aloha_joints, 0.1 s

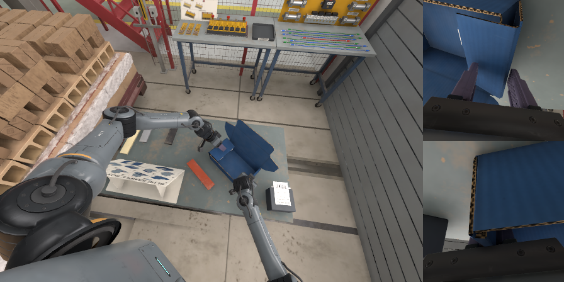R joints 26 4 -68 67 9 -66 65, 512 14 28, 50 -9 -86, 12 99 -3, 13. L joints 48 49 -77 78 -39 -5 94, 544 262 84, 30 -38 -87, 25 92 -31, 51. Torso joints 627. Base. Head 41 62. Camera 209 42 892, 35 31 -88, 66 -75 0
[0.836, 0.855, -1.346, 1.363, -0.680, -0.091, 1.638, 0.54, 0.460, 0.078, -1.178, 1.166, 0.158, -1.145, 1.130, 0.14, 0.627, 0.000, 0.000, 0.000, 0.720, 1.081]

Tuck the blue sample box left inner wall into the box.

[0.861, 0.838, -1.384, 1.443, -0.683, -0.264, 1.709, 0.54, 0.482, 0.055, -1.232, 1.105, 0.192, -1.164, 1.138, 0.00, 0.628, 0.000, 0.000, 0.000, 0.720, 1.081]
